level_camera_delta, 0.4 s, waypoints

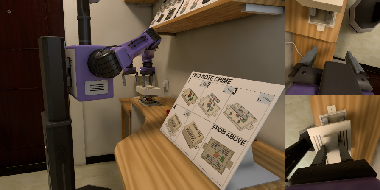R 35 203 1340, 0 100 -1, 94 1 33, 41. L -86 220 1500, 14 98 -13, -94 9 -33, 94. Base. Camera 334, 0 20 98, 100 -1 0

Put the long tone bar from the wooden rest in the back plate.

R504534547501501499490 L476493533500501501500 B500500501
